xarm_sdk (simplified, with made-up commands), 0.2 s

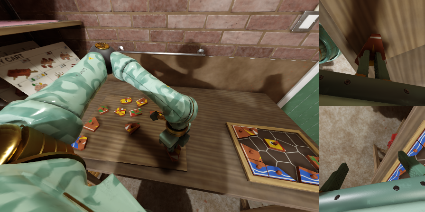R 402 -364 1000, 1 1 -100, 42 91 1, 110. L 371 131 882, -1 -1 -100, 99 -15 -1, 13. Base. Head 37 42. Camera 174 50 1285, 59 45 -67, 60 -80 0
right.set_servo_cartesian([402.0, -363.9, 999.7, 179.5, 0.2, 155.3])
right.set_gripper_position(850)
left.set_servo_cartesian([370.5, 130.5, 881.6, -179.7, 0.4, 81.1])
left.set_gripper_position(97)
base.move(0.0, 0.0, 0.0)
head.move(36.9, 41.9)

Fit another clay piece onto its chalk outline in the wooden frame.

left.set_servo_cartesian([369.9, 122.5, 888.7, -179.6, 0.4, 90.1])
left.set_gripper_position(4)
base.move(0.0, 0.1, 0.0)
